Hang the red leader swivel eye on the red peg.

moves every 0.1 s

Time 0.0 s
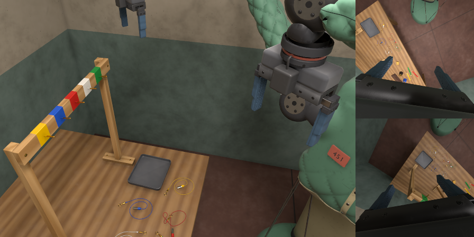C539 R465592480500600500560500420110e572557546 L549581346500600500560500420110e649548271

R502498500500500500488 L502499500
R503501498
R504505494500499500477
R506513487500498500500
R508522480500498500488
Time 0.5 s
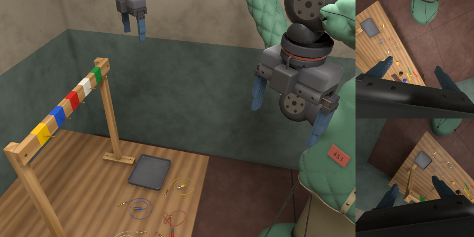C539 R465595478500600500561500421087e571558546 L549581346500600500560500420110e649548271

R510531473500497500500e488504498
R512537469500496500488e486504497
R513540466500495500500e483505496
R512539466500495501489e480506496
R512541466499496501500e478506494
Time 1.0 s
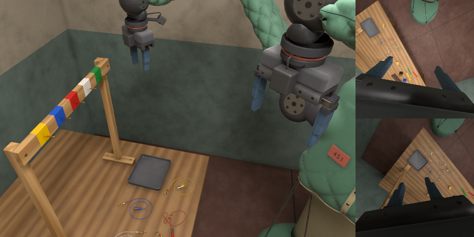C539 R471618460500600501567501426052e566560545 L549581346500600500560500420110e649548271

R513542466499496500488e476506492
R513541466499496500500e475506490
R512541466500495500489e473504487
R513542466500495500500e471504485
R513541467499495500488e470505484
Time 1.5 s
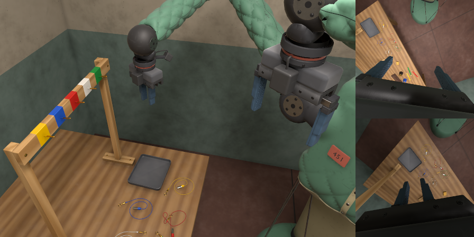C539 R477639444500600501572501431029e556561540 L549581346500600500560500420110e649548271

R512541468499496500500e469505482
R511542469499496500500e468504479
R511543469499496500500
R511542469499496501500
R511544470500495501500
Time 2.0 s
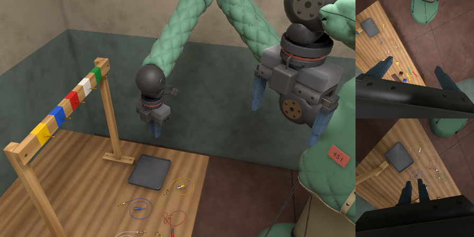C539 R482662427500600500577500437017e541563530 L549581346500600500560500420110e649548271

R511545471500495500500e464504466
R510545472499496500500e465504464
R510544472499496500500e465506463
R510546473499496500500e464508460
R509546475499496501500
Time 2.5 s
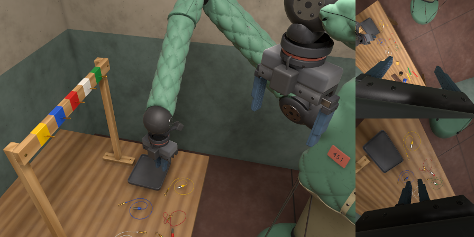C539 R487688412501600500582500443017e525564512 L549581346500600500560500420110e649548271

R508547477500495501500e463517461
R508549478500495500500e458533469
R507549479499496500500e461532469
R506549481499496501500e464530466
R506545484500496501500e466538475
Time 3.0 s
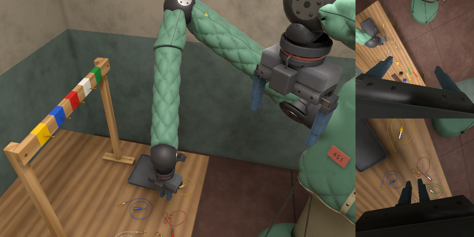C539 R491717400500600501587500451017e507575494 L548581346500600500560500420110e649547272

R505541487499496500500e471537479
R503534491499497500500e479525478
R503527493499498501500e484517476
R503519495500498501500e487515482
R502511497e491510487
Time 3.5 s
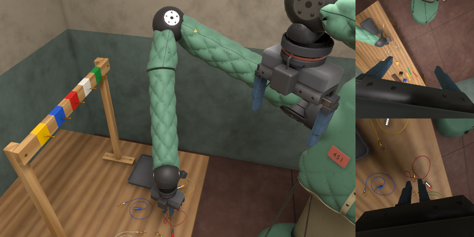C539 R493733395500600500589500455017e498587485 L549581346500600500560500420110e649547271

R501505499
hold
hold
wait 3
R502497500
hold
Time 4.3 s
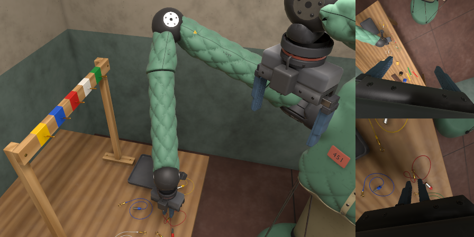C539 R493733395500600500589500455017e497587483 L549581346500600500560500420110e649547272

R502497500
hold
hold
R501507500500501500496
R501515499500502500500
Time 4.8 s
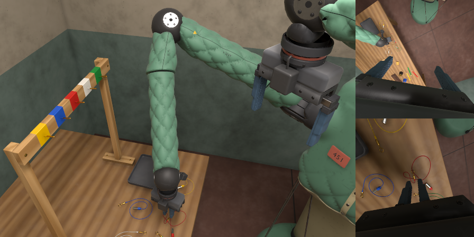C539 R493734395500600500589500455017e497588483 L549581346500600500560500420110e649547272

R500519499500503500500
R500518499 L502499499
R501514500
R501508500
R501504501500501501500
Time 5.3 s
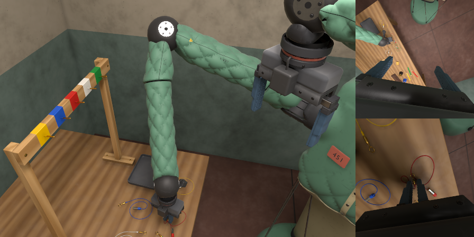C539 R492743395500600500588500452013e494592478 L549581346500600500560500420110e649547271

R502503500
R502501500500500500500
hold
hold
hold
R501500500500500500493
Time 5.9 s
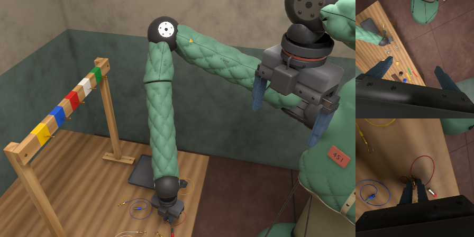C539 R492744395500600500588500452013e494592478 L549581346500600500560500420110e649547271

R501500500500500500493
R501500500500500500493
hold
hold
hold
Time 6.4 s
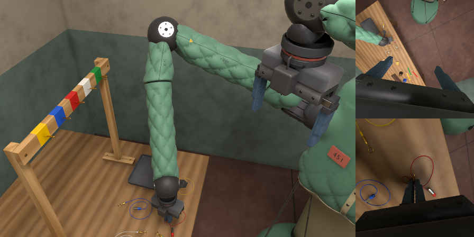C539 R492744395500600500588500452005e494593478 L549581346500600500560500420110e649547271

R502500500500500500490
hold
hold
hold
R502497500
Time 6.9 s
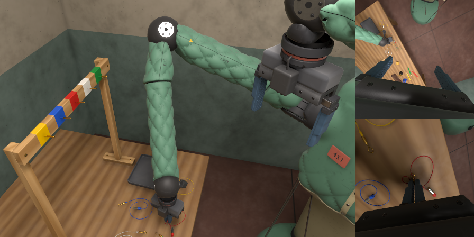C539 R492744395500600500588500452005e494593478 L549581346500600500560500420110e649547271

R502493500
R502487499
R501480496
R501472491
R502466486
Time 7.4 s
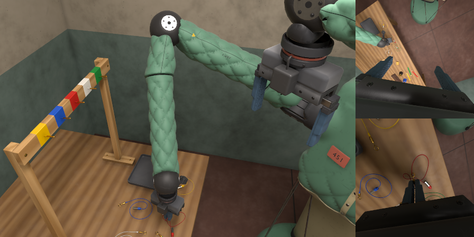C539 R493734393500600500588500452004e496589480 L549581346500600500560500420110e649547271

R503459480
R504455476500499500500e503497506
R503451474e502499507
R503451476500498500500e504492501
R503447479500497500500
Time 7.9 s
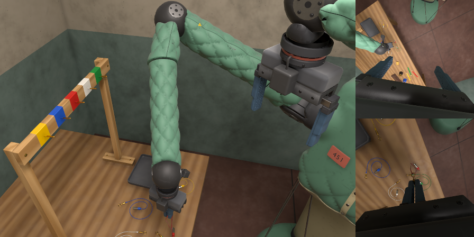C539 R494713381500600500589500453004e500582483 L549581346500600500560500420110e649547271

R503448483500497500500
R503447489500497500500
R503449494500497500500
R502450498500496500500
R502449499500496500500
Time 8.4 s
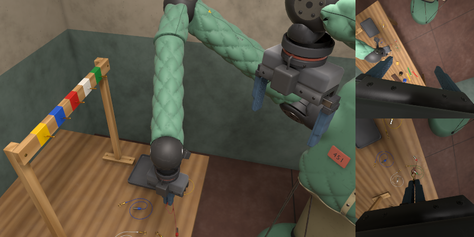C539 R494683376500600499592500460004e507573489 L549581346500600500560500420110e649547271

R502449500501496500500
R502448499501496500500
R502449499500496500500
R502450499500496500500
R502449500500497500500
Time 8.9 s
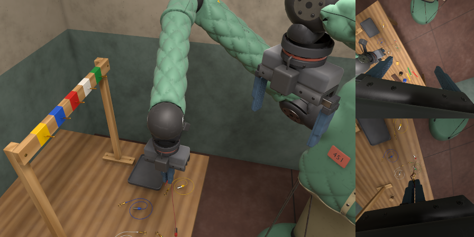C539 R495656376500600499594500467004e515566496 L549581346500600500560500420110e649547271

R502450500501497500500
R502453500500496500500
R502459499500496500500
R502464499500496500500
R502470499501497500500e500497496
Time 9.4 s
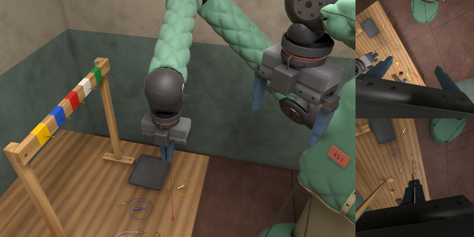C539 R495635376500600500596500473004e520561499 L549581346500600500560500420110e649547271

R502475500500497500500
R502480500500498500500
R502486500
R503491499
hold
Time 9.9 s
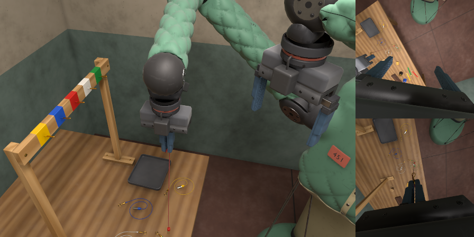C539 R495627376500600500597500475004e522560499 L549581346500600500560500420110e649547271

R502497500
R501498500
hold
hold
hold
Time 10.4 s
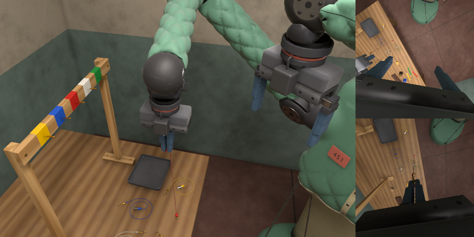C539 R495627376500600500597500475004e522560499 L549581346500600500560500420110e649547271

hold
hold
hold
hold
hold
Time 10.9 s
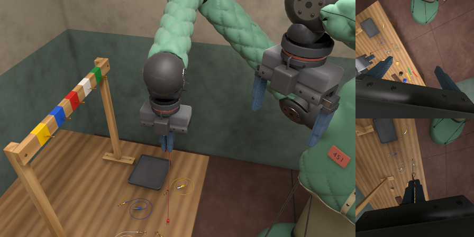C539 R495627376500600500597500475004e522560499 L549581346500600500560500420110e649547271

hold
hold
hold
hold
hold
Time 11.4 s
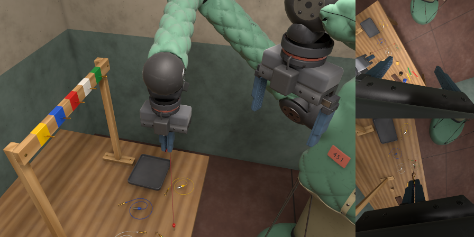C539 R495627376500600500597500475004e522560499 L549581346500600500560500420110e649547271

hold
hold
hold
hold
hold
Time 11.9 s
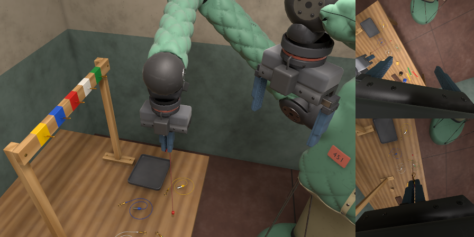C539 R495627376500600500597500475004e522560499 L549581346500600500560500420110e649547271

hold
hold
hold
hold
hold
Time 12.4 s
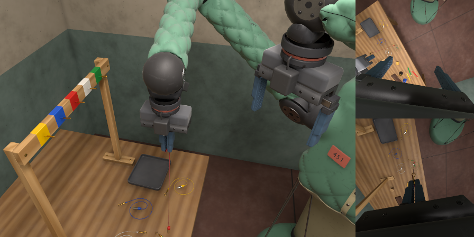C539 R495627376500600500597500475004e522560499 L549581346500600500560500420110e649547271

hold
hold
hold
hold
hold
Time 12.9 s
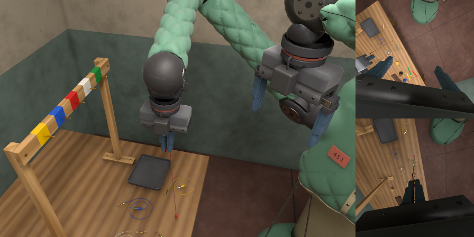C539 R495627376500600500597500475004e522560499 L549581346500600500560500420110e649547271

hold
hold
hold
hold
hold
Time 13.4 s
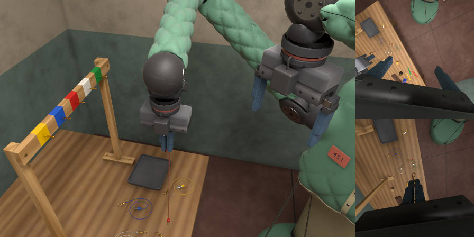C539 R495627376500600500597500475004e522560499 L549581346500600500560500420110e649547271

hold
hold
hold
hold
hold
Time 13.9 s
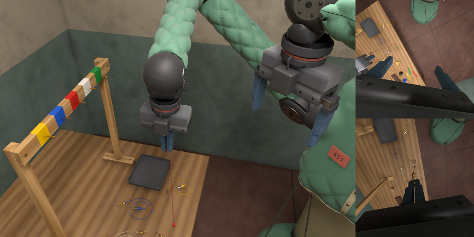C539 R495627376500600500597500475004e522560499 L549581346500600500560500420110e649547271

hold
hold
hold
hold
hold
